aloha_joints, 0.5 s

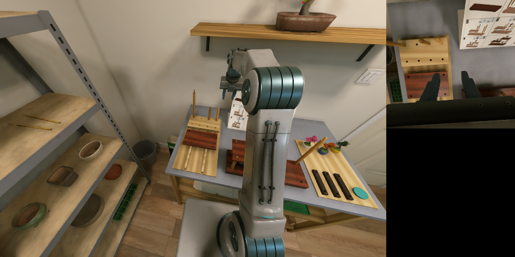R joints -11 29 -7 75 1 65 7, 664 60 308, 19 -3 -98, -4 -100 2, 40. Torso joints 529. Base. Camera 3 162 721, 68 10 -73, 15 -99 0
[-0.201, 0.506, -0.130, 1.309, 0.021, 1.142, 0.125, 0.36, 0.529, 0.000, 0.000, 0.000]

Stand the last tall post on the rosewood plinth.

[-0.331, 0.694, -0.054, 1.027, -0.004, 1.132, 0.122, 0.36, 0.529, 0.000, 0.000, 0.000]
